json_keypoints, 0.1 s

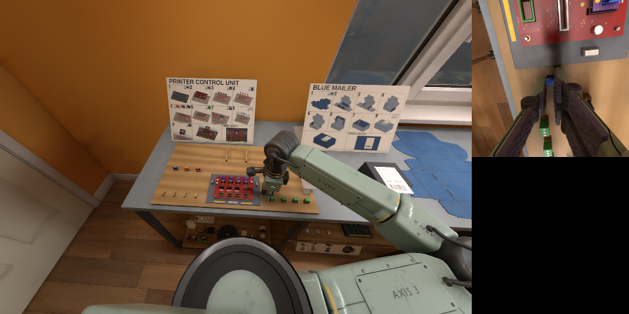R 537 -91 32, 0 0 -100, 100 -10 0, 8. Base. Head 4 48. Camera 235 5 569, 67 5 -74, 7 -100 0
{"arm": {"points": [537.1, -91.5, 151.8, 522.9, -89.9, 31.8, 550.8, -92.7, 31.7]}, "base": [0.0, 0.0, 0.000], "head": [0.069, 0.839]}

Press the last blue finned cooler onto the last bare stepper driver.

{"arm": {"points": [538.0, -90.5, 160.8, 527.8, -89.0, 40.8, 547.8, -91.4, 40.7]}, "base": [-0.2, 0.0, 0.000]}
